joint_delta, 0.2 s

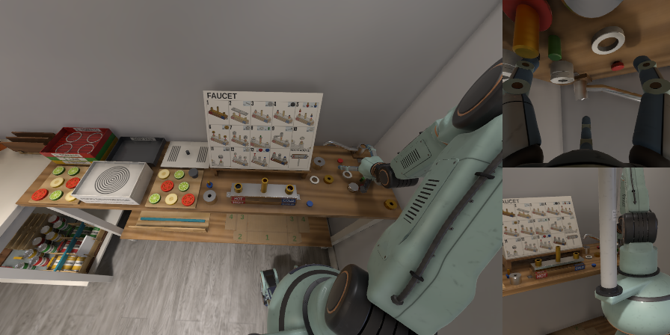R joints 43 35 124 -37 -33 -32, 436 -333 55, 66 -23 -71, 68 58 44, 142, tips 0 -82 146, 71 41 146, -71 41 146. Torso joints 289. Base. Camera 42 202 689, 56 -7 -82, -12 -99 0

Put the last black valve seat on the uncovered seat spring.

R501503500494496509500t500499499i500500500m500500500 B500500500
